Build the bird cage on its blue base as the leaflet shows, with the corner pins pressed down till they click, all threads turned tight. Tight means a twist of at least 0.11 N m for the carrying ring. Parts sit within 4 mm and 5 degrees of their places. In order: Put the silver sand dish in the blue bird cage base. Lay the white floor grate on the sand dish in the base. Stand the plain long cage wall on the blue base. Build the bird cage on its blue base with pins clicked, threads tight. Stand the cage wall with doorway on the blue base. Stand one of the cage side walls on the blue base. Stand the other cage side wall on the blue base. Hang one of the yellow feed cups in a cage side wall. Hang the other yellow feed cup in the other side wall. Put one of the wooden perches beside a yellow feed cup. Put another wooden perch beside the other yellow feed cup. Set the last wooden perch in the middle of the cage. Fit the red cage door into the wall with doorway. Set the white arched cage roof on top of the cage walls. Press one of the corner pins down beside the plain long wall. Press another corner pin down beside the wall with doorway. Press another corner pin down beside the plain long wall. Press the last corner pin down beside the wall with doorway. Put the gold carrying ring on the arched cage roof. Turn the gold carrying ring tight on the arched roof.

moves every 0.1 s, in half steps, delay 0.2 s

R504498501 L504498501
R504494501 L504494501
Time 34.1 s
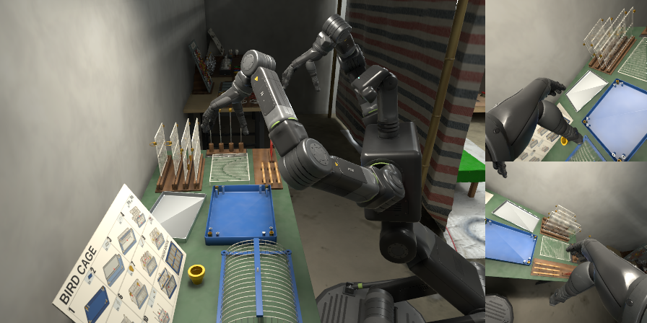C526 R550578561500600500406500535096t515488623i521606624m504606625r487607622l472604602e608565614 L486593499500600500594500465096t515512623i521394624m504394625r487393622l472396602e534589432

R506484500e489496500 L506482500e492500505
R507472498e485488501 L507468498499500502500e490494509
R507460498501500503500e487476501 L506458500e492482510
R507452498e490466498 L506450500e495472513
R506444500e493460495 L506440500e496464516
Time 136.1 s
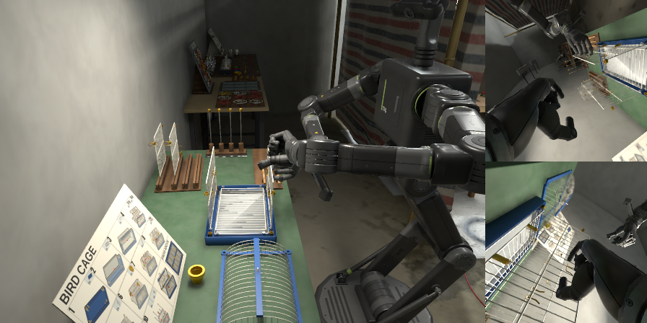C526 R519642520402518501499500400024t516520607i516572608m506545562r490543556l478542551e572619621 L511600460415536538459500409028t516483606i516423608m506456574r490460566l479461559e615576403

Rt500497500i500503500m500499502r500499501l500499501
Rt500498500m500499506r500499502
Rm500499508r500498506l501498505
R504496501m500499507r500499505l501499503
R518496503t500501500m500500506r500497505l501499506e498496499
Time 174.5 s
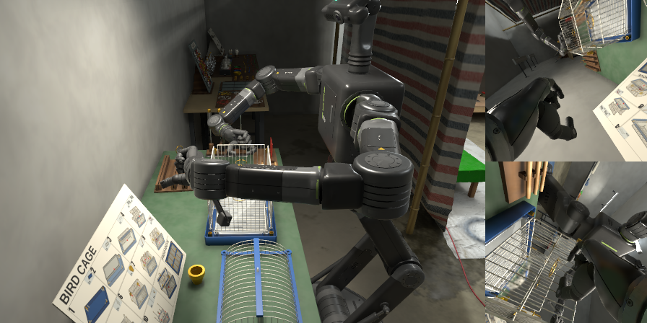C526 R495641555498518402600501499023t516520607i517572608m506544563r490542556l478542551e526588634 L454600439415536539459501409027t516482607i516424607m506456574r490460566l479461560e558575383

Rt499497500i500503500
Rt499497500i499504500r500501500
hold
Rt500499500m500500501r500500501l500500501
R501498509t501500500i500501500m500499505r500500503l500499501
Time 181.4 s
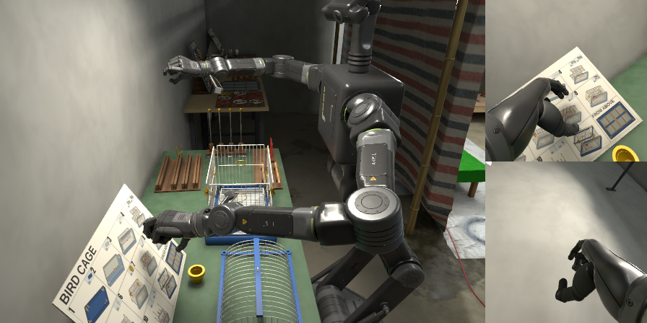C526 R424573589407537497478438424028t516517606i516577608m506543574r490540566l478539559e542575646 L449645430461589523589543484066t515494624i523412625m506413625r490460566l479461560e559595385

R525510514482508463500e515480506 L543548510519488467500
R531514510482506463500e517482506 L545548511517488466500
R535516505484506464500e517484506 L542544512517490468500
R542518501485502462500e519488507 L531530508511494478500
R548520497485500460500
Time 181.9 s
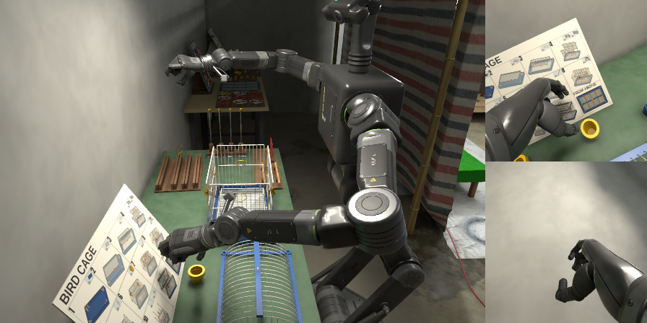C526 R429577593423563496453439437028t516517606i516577608m506543574r490540566l478539559e546570647 L460658433485593534599517499066t515494624i523412625m506413625r490460566l479461560e560596384

R557522492487496461500
R561526492489494461500
R568528490489492461500
R574530486490490460500
R577532485492488460500
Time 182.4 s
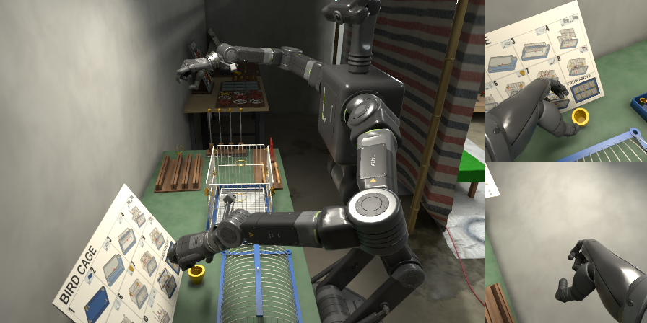C526 R442584591445582488437449442028t516517606i516577608m506543574r490540566l478539559e550569649 L463661434490592537599510501066t515494624i523412625m506413625r490460566l479461560e560596384

R575532484493488463500
R550520492495492474500
R521508495498496489500
hold
hold
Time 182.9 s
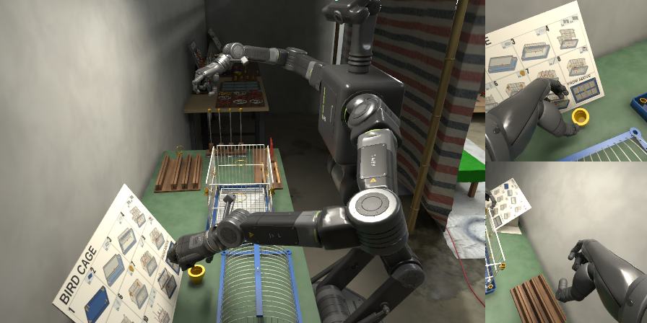C526 R460592588474594478428466439028t516517606i516577608m506543574r490540566l478539559e555570651 L463660434490592537599511501066t515494624i523412625m506413625r490460566l479461560e560596384

hold
hold
hold
L502530518
L501560530502498501500
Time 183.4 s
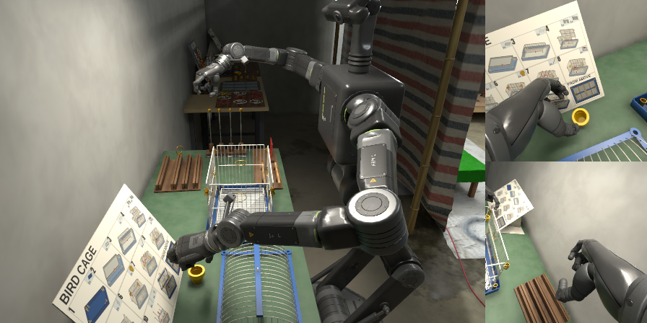C526 R460592587474594478429466439028t516517606i516577608m506543574r490540566l478539559e555570651 L463661434490592537599511501066t515494624i523412625m506413625r490460566l479461560e560596384

L503568531
L501552515
R502498501 L500538504
L502530501
L502518501
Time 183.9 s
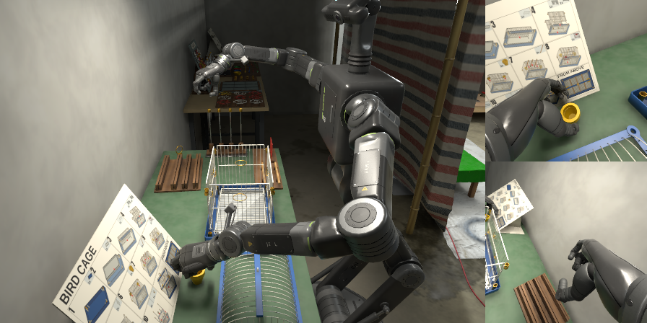C526 R460592587474594478429466439028t516517606i516577608m506543574r490540566l478539559e555570651 L463674439489592538599511502066t515494624i523412625m506413625r490460566l479461560e558604388

hold
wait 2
Lt500495500i500506500m500505500
hold
Lt500495500m500505500
Lt500495500i500505500m500505500
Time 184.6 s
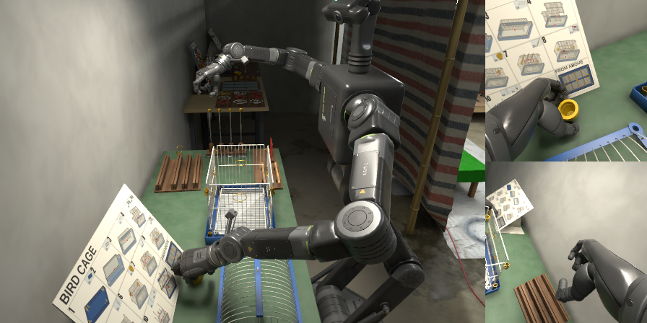C526 R460592588474594478429466439028t516517606i516577608m506543574r490540566l478539559e555570651 L463676439489592538599511502061t515491624i523415625m506415625r490460566l479461560e557605388

Li500505500m500505500
Lt499496500i500505500m500505500
Lt499496500i500505500m500505500
Lt500496500i500505500m500505500
Lt500496500i500505500m500505500
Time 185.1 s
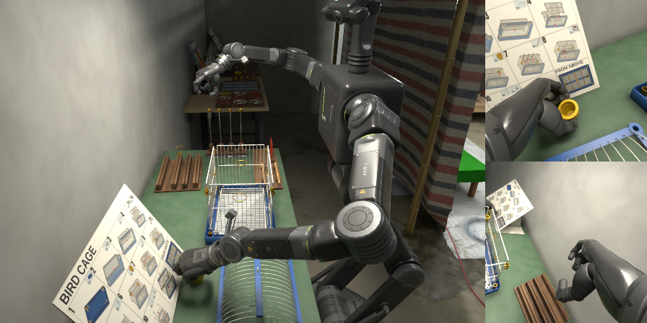C526 R460592588474594478429466439028t516517606i516577608m506543574r490540566l478539559e555570651 L463676439489592538599511502047t515485624i523423625m506423625r490460566l479461560e557605388

Lt500499500i501500500m500501500
Lt500494499i500501499m500502499r500499499l500500499
Lt501488498i500504499m500504498r500500497l500500497
Lt501485497i499506499m500506498l501500497
Lt501486498r500500497
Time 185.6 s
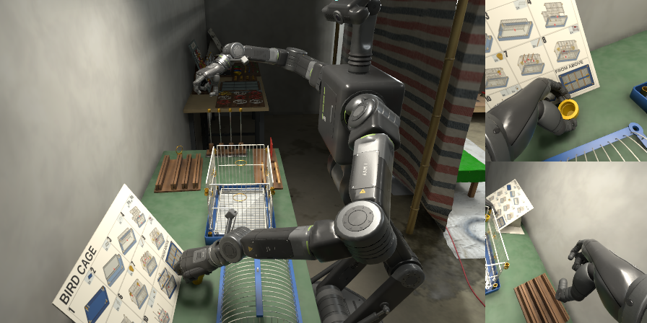C526 R460592588474594478429466439028t516517606i516577608m506543574r490540566l478539559e555570651 L463676439489592538599511502043t515483624i524426625m506425625r490460566l479461559e557605388

Lt501486498i499508499m500508498r500500497l501499498
Lr500500497l500500498
Lr500500497l500500498
Li499506499r500500497l500500498
hold
Lr500499497l500499498
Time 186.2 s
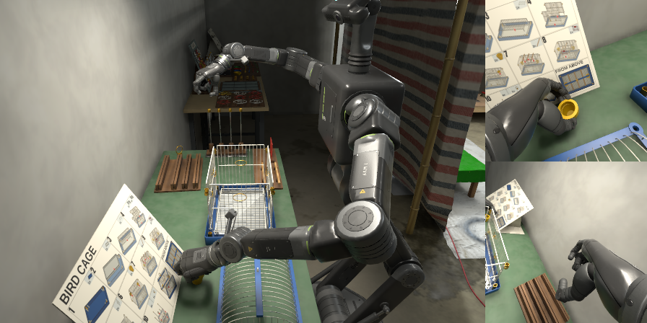C526 R460592588474594478429466439028t516517606i516577608m506543574r490540566l478539559e555570651 L463676439489592538599511502041t515482624i524427625m506426625r491460559l479460554e557605388

hold
hold
L500498500r499499499l500499498
hold
hold
L501498498t500485497r500498499
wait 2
L500490500
L500478500
L502460501
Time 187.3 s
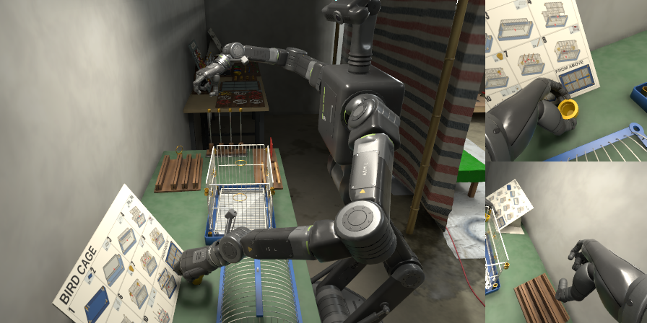C526 R460592588474594478429466439028t516517606i516577608m506543574r490540566l478539559e555570651 L463676438489592538599511502041t515482624i523427625m506426625r490457556l478458551e557605388

L502448501
L502438501
L502436501
L502454501
hold
